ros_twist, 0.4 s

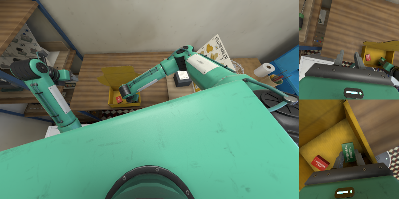R 459 8 36, 18 -11 -98, -54 -84 -1, 35. L 568 306 285, 41 -9 -91, -22 -98 0, 34. Base. Head -18 66. Camera 112 -17 770, 38 -12 -92, -31 -95 0

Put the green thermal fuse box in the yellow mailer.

right_twist: {linear: {x: 0.002, y: 0.000, z: -0.024}, angular: {x: -0.01, y: 0.01, z: 0.00}}
right_gripper: {position: 0.047}
left_twist: {linear: {x: 0.000, y: 0.000, z: 0.000}, angular: {x: 0.00, y: 0.00, z: 0.00}}
left_gripper: {position: 0.034}
cmd_vel: {linear: {x: 0.000, y: 0.000}, angular: {z: 0.000}}
head: {pan: 0.00, tilt: 0.00}
